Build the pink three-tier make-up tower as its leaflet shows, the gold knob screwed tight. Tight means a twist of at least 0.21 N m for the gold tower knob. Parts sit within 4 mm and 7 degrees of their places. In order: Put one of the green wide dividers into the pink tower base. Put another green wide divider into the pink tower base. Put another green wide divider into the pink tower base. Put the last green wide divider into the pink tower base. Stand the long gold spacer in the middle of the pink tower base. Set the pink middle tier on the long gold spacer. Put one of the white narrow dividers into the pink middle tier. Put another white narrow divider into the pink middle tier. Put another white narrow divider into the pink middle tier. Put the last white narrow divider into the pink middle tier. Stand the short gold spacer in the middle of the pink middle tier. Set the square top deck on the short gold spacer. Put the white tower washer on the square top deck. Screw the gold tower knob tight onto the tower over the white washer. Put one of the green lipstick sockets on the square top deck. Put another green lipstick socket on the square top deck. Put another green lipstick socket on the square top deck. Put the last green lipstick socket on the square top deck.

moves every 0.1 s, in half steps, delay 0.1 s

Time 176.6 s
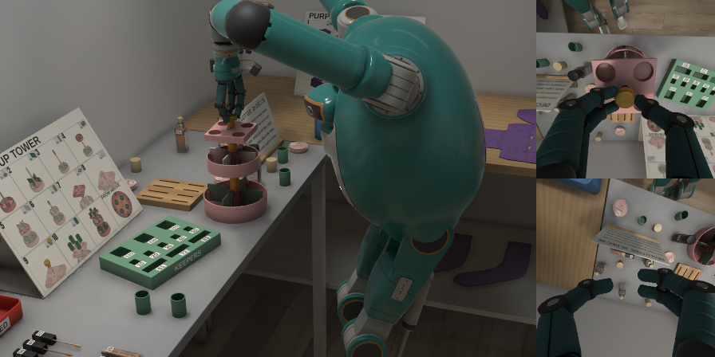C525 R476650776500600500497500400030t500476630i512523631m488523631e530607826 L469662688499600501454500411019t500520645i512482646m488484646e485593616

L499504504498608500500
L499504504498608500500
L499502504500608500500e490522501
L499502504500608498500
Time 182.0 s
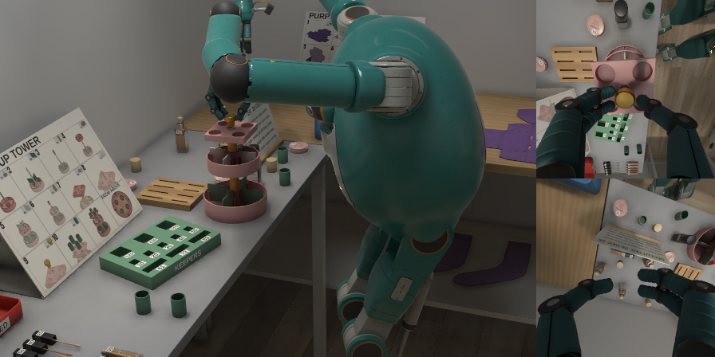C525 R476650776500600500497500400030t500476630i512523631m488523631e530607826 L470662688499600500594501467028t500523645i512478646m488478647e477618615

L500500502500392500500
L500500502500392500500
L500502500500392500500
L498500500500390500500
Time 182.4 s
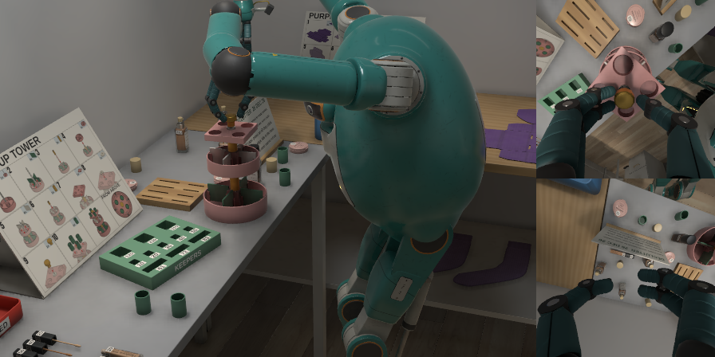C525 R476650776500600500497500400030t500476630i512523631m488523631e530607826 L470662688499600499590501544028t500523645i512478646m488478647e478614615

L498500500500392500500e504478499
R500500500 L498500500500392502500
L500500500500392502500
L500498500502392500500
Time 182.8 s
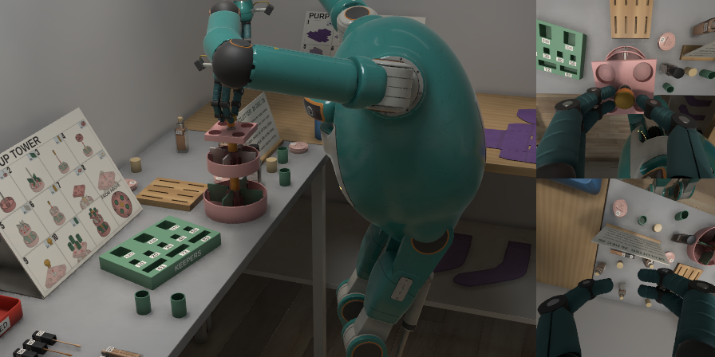C525 R476650776500600500497500400030t500476630i512523631m488523631e529608826 L470662689499600499531501595028t500523645i512478646m488478647e478611615

L498500500502392500500
L498500500500390500500e508476501
L500500500500392500500
L500498500500392500500
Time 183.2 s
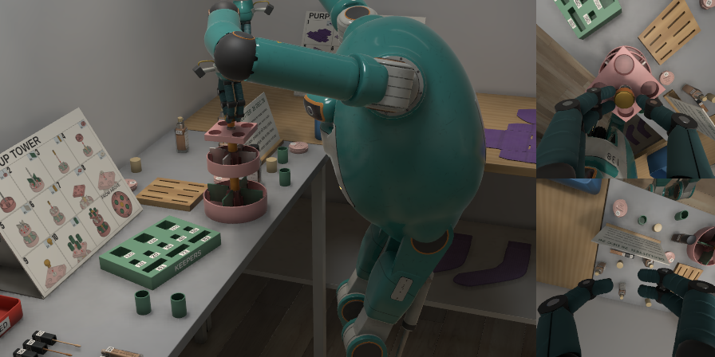C525 R476650776500600500497500400030t500476630i512523631m488523631e530607826 L469662689500600500453500588028t500523645i512478646m488478647e480607615

L500502498500392500500
L498500498500392502500
L498500498500392500500e510472500
L500500498500392500500
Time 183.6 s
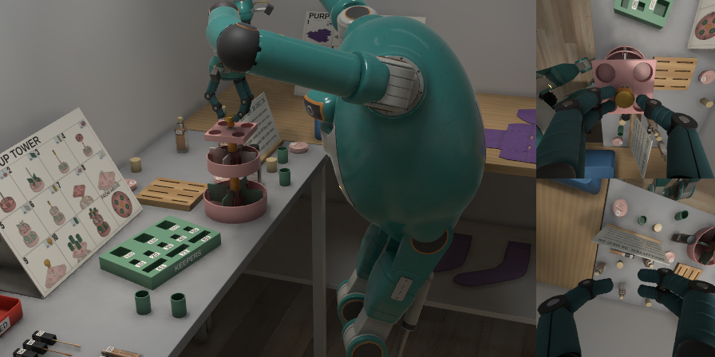C525 R476650776500600500497500400030t500476630i512523631m488523631e530607826 L469662688500600500404500529028t500523645i512478646m488478647e481602615

L500498498500392500500
L502500500500392500500
L500500500500390500500
L500500498500392502500
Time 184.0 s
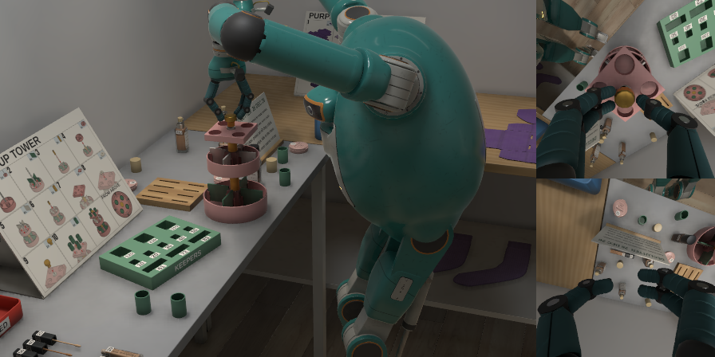C525 R476650776500600500497500400030t500476630i512523631m488523631e530607826 L469662688500600500413500451028t500523645i512478646m488478647e483597615

L500500498500392502500
L502500498502402500500
L502500500502440500500
hold
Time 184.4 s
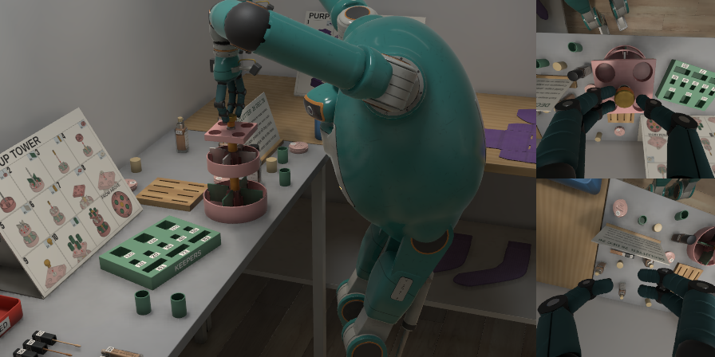C525 R476650776500600500497500400030t500476630i512523631m488523631e530607826 L469662688499600501467500406028t500523645i512478646m488478647e486593615

hold
Lt500499500m500501500
Lt500495500i500504500m500505500
hold
Lt500495500i500504500m500505500
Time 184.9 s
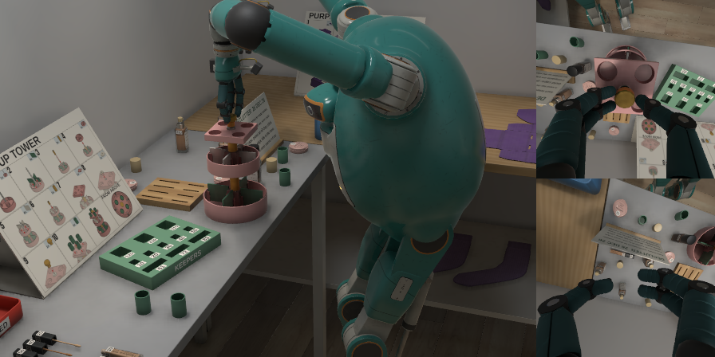C525 R476650776500600500497500400030t500476630i512523631m488523631e530607826 L470662688499600501470500404024t500521646i512480646m488480647e486592615

Lt500501500i500504500m500501500
Lt500494498i500503499m500505498
L500500500t500486495i500509497m500511496
Lt500478490i500514494m500516493
Lt500478490i500515494m500516494
L500500500500526500500i500516494m500517494
L500498502500570500500e495510497
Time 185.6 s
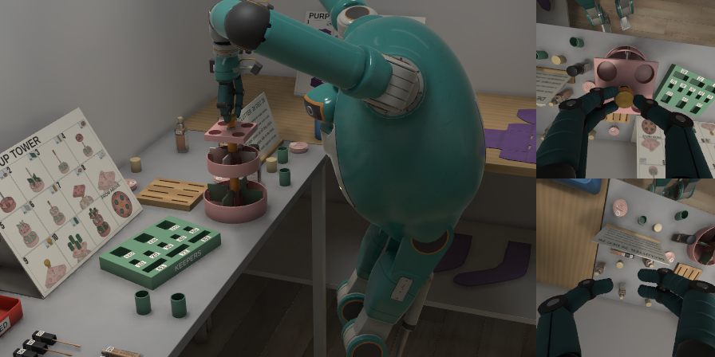C525 R476650776500600500497500400030t500476630i512523631m488523631e529607826 L469662688499600501470500405018t500518645i512482646m488483646e486592615

L498498502500598500500
L500500502498608500500m500516494
L500500502498608500500
L500500502500610500500t500482493i500513495m500514495
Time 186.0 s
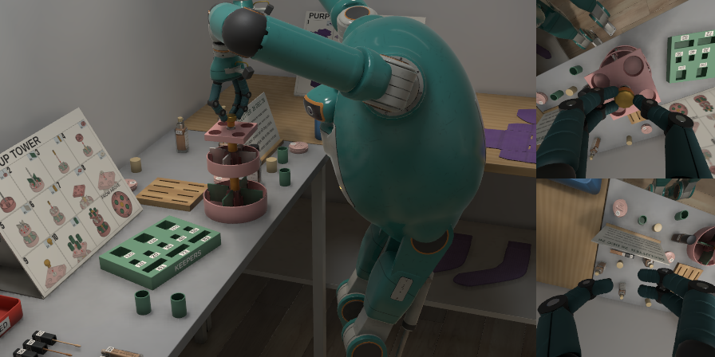C525 R476650776500600500497500400030t500476630i512523631m488523631e530607826 L469662688499600501420500440018t500518645i512482646m488483646e484596615

L500500502500608500500t500484494i500511496m500512496
L500498502500608500500i500512496
L500500502498608500500t500485494i500511496m500511496e492518501
L500500502498608500500
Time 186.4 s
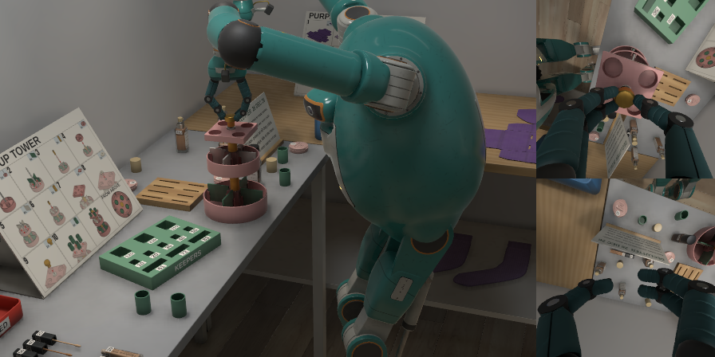C525 R476650776500600500497500400030t500476630i512523631m488523631e530607826 L469662688500600500401500515019t500519645i512482646m488483647e482601614

L500500500500608500500
L500500500500608500500
L500500500500610500500
L500500502500610500500t500484494i500512496m500512496e494514503
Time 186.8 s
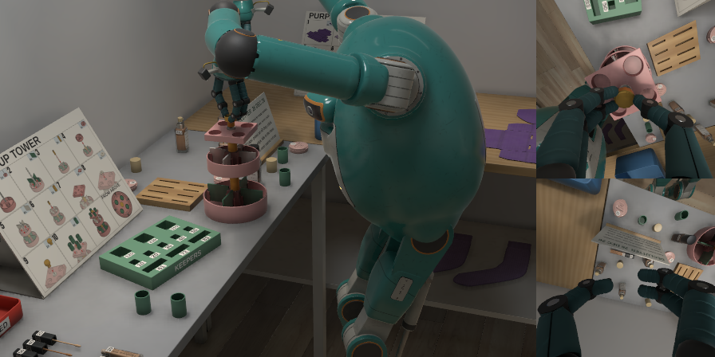C525 R476650776500600500497500400030t500476630i512523631m488523631e530607826 L470662688500600500441500581019t500519645i512482646m488483647e480606614

L500500500500608500500t500485494i500511496
L500500500500608500500t500484494i500512496
L500500500500608500500t500482493i500514495m500514495
L500500500500610500500t500480491i500515494m500516494
